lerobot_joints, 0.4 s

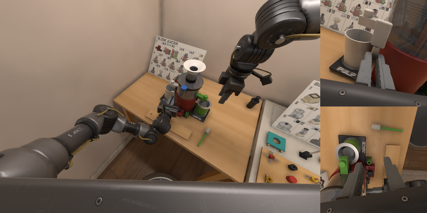R joints 123 37 -116 120 -72 20 -82, 460 -260 292, 0 0 -100, -96 29 0, 35. L joints 55 3 -120 83 70 -56 -133, 596 -64 114, 94 -30 -14, -30 -95 2, 9. Torso joints 762. Base. Head 1 53. Camera 124 1 669, 60 1 -80, 2 -100 0
{"right_j1.pos": 123.0, "right_j2.pos": 36.8, "right_j3.pos": -116.4, "right_j4.pos": 120.2, "right_j5.pos": -72.1, "right_j6.pos": 19.7, "right_j7.pos": -82.3, "right_grip.pos": 32, "left_j1.pos": 55.4, "left_j2.pos": 2.5, "left_j3.pos": -120.0, "left_j4.pos": 82.6, "left_j5.pos": 70.3, "left_j6.pos": -55.8, "left_j7.pos": -133.3, "left_grip.pos": 8, "t1.pos": 761.9, "forward.pos": 0.0, "left.pos": 0.0, "turn_left.pos": 0.0, "pan.pos": 1.1, "tilt.pos": 53.3}

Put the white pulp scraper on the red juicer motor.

{"right_j1.pos": 123.0, "right_j2.pos": 36.7, "right_j3.pos": -116.4, "right_j4.pos": 120.1, "right_j5.pos": -72.1, "right_j6.pos": 19.7, "right_j7.pos": -82.5, "right_grip.pos": 32, "left_j1.pos": 54.8, "left_j2.pos": 2.8, "left_j3.pos": -120.3, "left_j4.pos": 81.4, "left_j5.pos": 69.0, "left_j6.pos": -53.7, "left_j7.pos": -131.3, "left_grip.pos": 0, "t1.pos": 761.9, "forward.pos": 0.0, "left.pos": 0.0, "turn_left.pos": 0.0, "pan.pos": 1.1, "tilt.pos": 53.3}
